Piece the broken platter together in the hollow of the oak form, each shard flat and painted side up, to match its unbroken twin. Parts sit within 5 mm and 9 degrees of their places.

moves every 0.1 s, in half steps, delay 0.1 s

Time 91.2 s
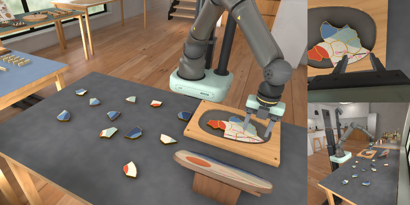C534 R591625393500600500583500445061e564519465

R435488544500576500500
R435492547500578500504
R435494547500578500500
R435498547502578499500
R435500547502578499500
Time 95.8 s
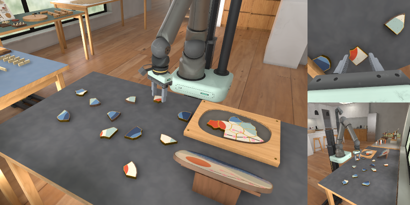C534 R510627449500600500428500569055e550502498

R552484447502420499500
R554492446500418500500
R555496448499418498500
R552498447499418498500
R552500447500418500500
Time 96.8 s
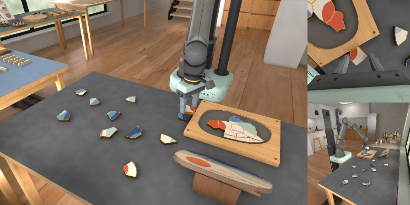C534 R538624422500600500425500434055e554505488

R552502447500418500500
R552504447499418498500
R552506447497418499500
R551508450498422501500
R549512454500426500500
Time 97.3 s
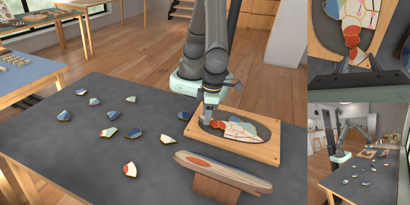C534 R552624407500600500494500400055e555510478

R538518463500440500500
R526520473499458498500
R513514487499480498500
R504506495500494500500
hold
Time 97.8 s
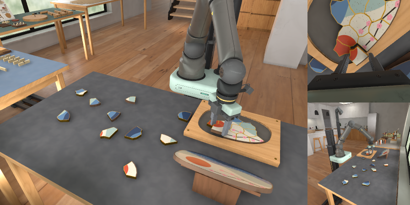C534 R561629398500600500541500409055e554515470

hold
R498504501500502500500
R498510501
R500514500
R501512502
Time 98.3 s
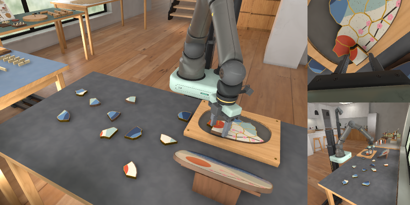C534 R561630398500600500541500409055e554516469

R503506505
R506502506
R505502504
R501504502
R500504500
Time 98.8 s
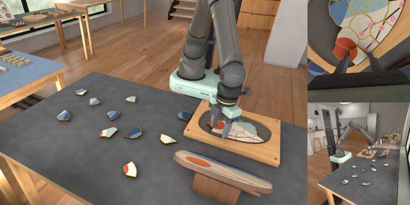C534 R562632399500600500541500409055e555516469

hold
hold
hold
R500500500500500500510
R500500500500500500507
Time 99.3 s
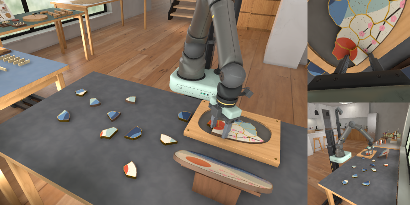C534 R562632399500600500541500409055e555516469

hold
hold
R500494500
R500482500
R491470505500502500500
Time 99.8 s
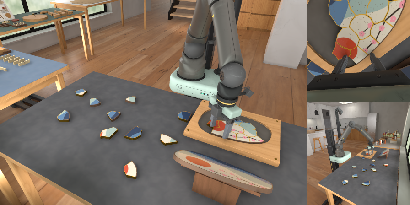C534 R562631399500600500541500409062e555516469

R477462512500506500500
R452462525500514500500
R423470540500522500500e485474544
R402482550500528500503e480476545
R393490556500530500500e476480541
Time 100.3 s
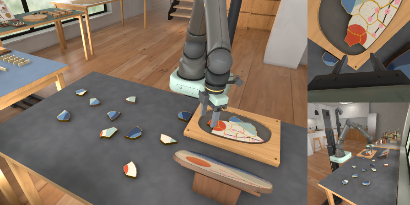C534 R549622406500600500529500404062e552510478

R389496556500532500503
R390498558500532500500
R390500558500532500500
R389500556501532502500
R389500556501532502504
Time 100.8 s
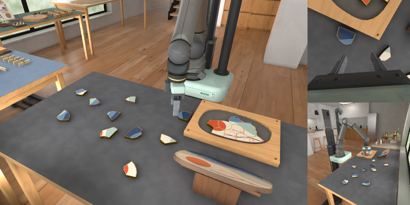C534 R519622422500600499499499400066e545506487

R392500557502532499500
R390500558500530500500
R389500556500530500500
R390500558500532500503
R389500556501532502500
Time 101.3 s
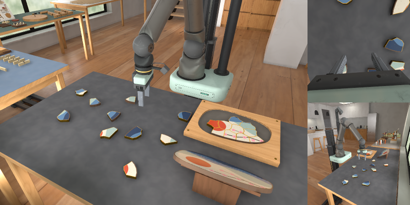C534 R488621437501600500469500405073e536506491

R389500556501532502500e464514491
R391500555500532500500
R392500557500530500500
R388500559501530502500
R389500556501532502503
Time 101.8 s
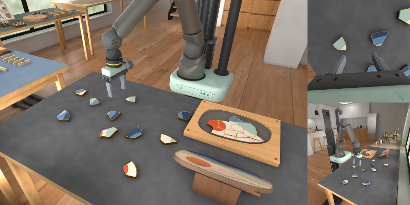C534 R458621453500600500442500418073e524510490

R389502556500532500500
R390502558500532500500
R390504558500532500500
R395510555501530502500e434548496
R400522551501528502500e434554496
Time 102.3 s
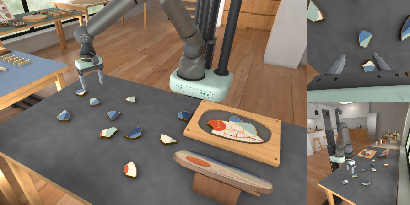C534 R425623470501600500419501442076e503523489

R419532540498522501500e441550499
R447540528498516501500
R473532514
R490516503501502502500
hold
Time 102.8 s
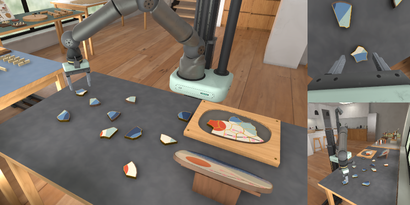C534 R412630477500600500412500452076e492532489

hold
hold
R500516500500500500497
R500532500
R501534502
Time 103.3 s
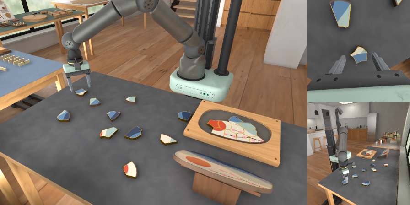C534 R412634477500600500412500453073e491533488

R501524502
R500514500
R500506500500500500460
R500500500500500500460
R500500500500500500490
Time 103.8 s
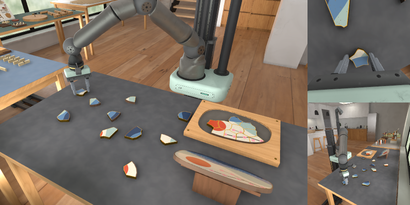C534 R412637477500600500412500453055e490535488

R500500500500500500490
R500498500500500500490
R500490500
R502478499
R510462497500502500500
R523450491500506500500
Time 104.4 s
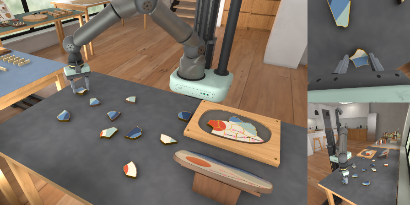C534 R412634477500600500412500453055e491534488

R554446481500516500500
R587454470500524500500
R608468462500528500500
R614484461502530499500e587450489
R618494459501530497500e584458491
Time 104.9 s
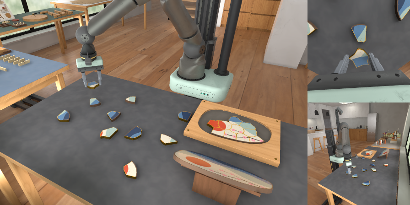C534 R433623470499600500404499471055e507520488

R619498458499530498500e581460498
R619498460500532500500
R620500459502532499500
R619500458501530497500
R618500459499530498500
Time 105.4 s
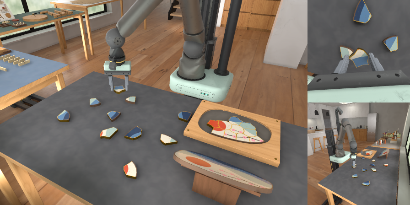C534 R466622458500600500400500500055e530509488

R619500460500532500500
R618500459500532500500
R618498459499532498500
R618498459499532498500
R619500458502532499500
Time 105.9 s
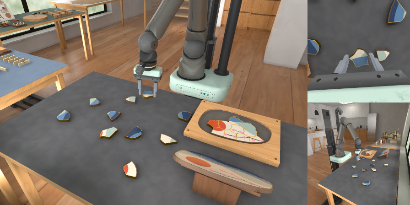C534 R498622447500600500404500529055e545504494

R619500458502532499500
R619500460499532498500
R619500460499532498500
R619500458499532498500e540502497
R618500459500532500500
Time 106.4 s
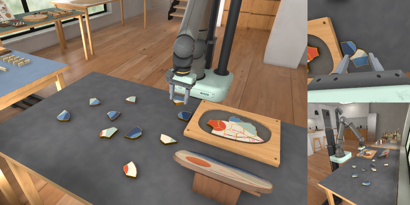C534 R534622435500600500419500559055e558502497

R618500459500532500500
R616504460499532498500
R614510461499530498500
R605516464500528500500
R578524474500522500500
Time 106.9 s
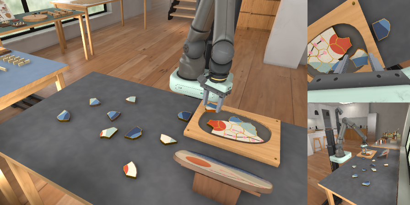C534 R563624425500600500437500578055e567504493

R548530483499514498500
R523520491
hold
hold
hold
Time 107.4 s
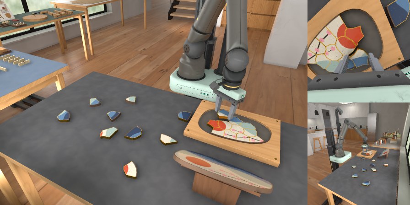C534 R572629422500600500444500583055e574508487

R497506499
R497512499
R500512500
R502510499
R502508496
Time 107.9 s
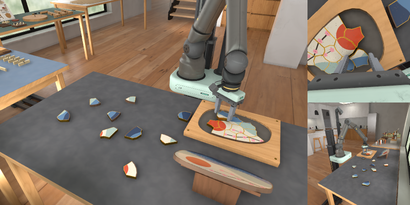C534 R572631421500600500444500583055e574508486

R502504492500502500500
R501504495
hold
R500504500
hold
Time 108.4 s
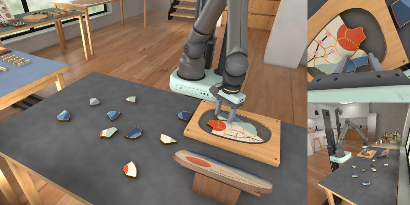C534 R573632420500600500445500583055e575509484

hold
hold
R500500500500500500510
R500500500500500500507
hold
hold
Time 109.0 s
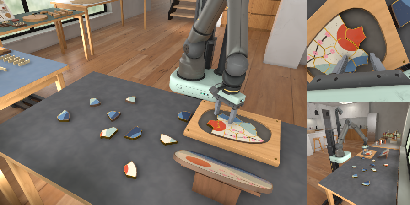C534 R573632420500600500445500583062e575509484

R500492500
R500482500
R493472497
R481464488500504500500
R457462472500512500503
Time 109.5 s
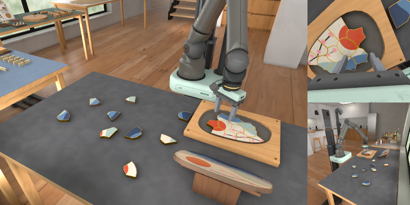C534 R572628420500600500445500584062e574508486

R431470456500520500500
R412482444500524500500
R401490438500526500500
R399494435500526500504e487530440
R398498436500526500500
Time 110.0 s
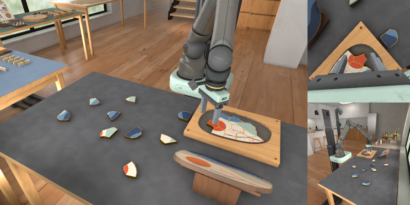C534 R550622406500600500463500593069e569510480

R399500435500526500500
R398500436498528501500
R399500435498528501505
R400500437500526500500
R398502436500526500500
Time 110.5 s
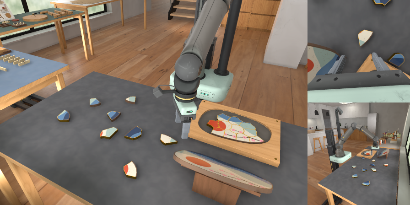C534 R522621388500600500488500599074e561522462

R398502436498528501500
R398502436498528501500
R399504435498526501500
R403512437498526501500
R410522440500524500500
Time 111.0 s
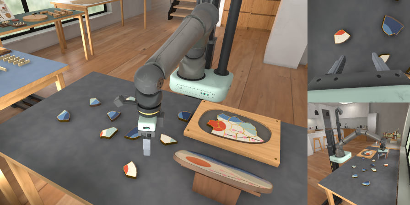C534 R492623369500600500517500599074e540546443

R427530453500520500500
R452540468498512501500
R478530483498506501500
R493516493498502501500
hold
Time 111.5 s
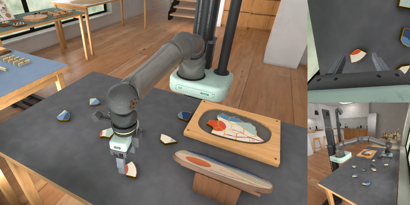C534 R480630362500600501527499596074e528563438

R502498499
hold
R500508500
R500522500
R500532500
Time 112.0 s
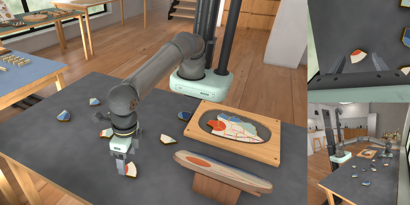C534 R480632362500600500527500596074e528563438

R500530500
R500522500
hold
R502502499500500500460
R502500499500500500460
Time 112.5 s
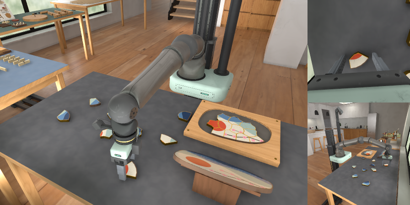C534 R480637362500600500527500596074e528565437

R500500500500500500460
R498500501500500500490
R500494500500500500490
R500486500500500500490
R504472502500494500500
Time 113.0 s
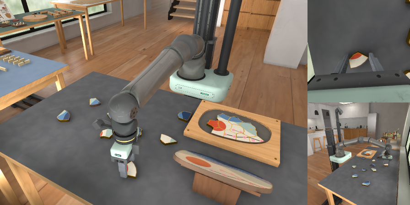C534 R480637362500600500527500596056e528565437

R511458510500484500500
R522454521500466500500
R537458534500446500500e546424521
R548470541500432500500e552420527
R552478543500424500500
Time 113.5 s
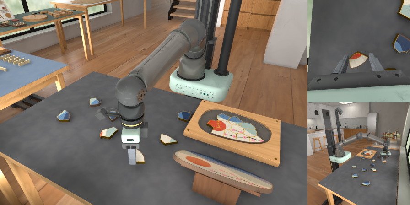C534 R488626368500600499488501599056e537548442

R552486543502422499500
R554490542502422499500
R555496541500422500500
R555498541500422500500
R556498538503422501500
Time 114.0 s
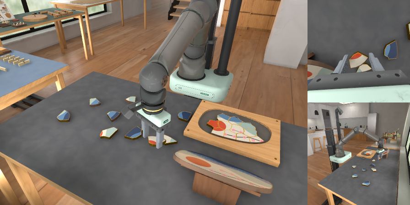C534 R501624379500600499429501570056e543534451

R557498536503422501500
R558500537500422500500
R558500537499424498500
R559498535502424499500
R559498532502422499500
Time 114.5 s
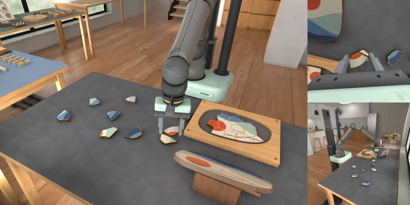C534 R517623389500600500400500504056e547522462

R561500531500422500500e514474531
R561500531500422500500
R563500530500422500500
R560502529500424500500
R562504525500424500500
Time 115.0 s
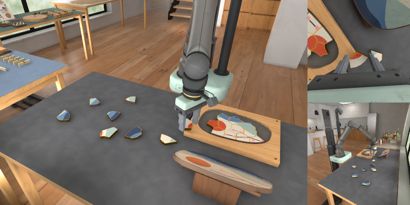C534 R534624397500600500424500435056e550515471

R564504524502422499500
R562506525502424499500
R561510524500428500500
R553516517500438500500
R538520512500454500500
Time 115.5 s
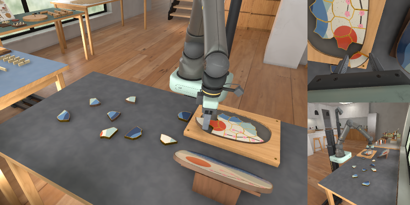C534 R551626404500600500485500401056e551512476

R523518507500472500500
R509508504
hold
R500500500
hold
R500504500
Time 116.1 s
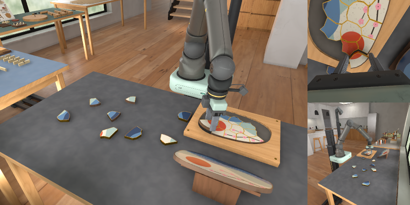C534 R555629405500600500502500400056e551512475

R500508500
R499512498
R499512498
R503508501
R505504501
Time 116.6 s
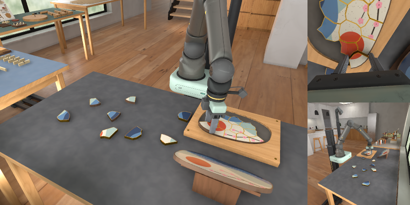C534 R555631405500600500502500400056e551513473

R505502501
R503504501
R500504500
R500504500
hold
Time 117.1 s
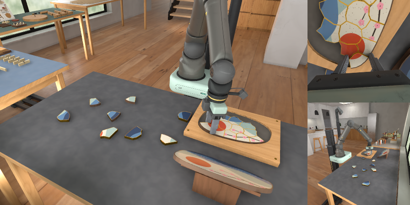C534 R556632405500600500502500400056e551513473

hold
hold
R500500500500500500510
R500500500500500500507
hold
hold
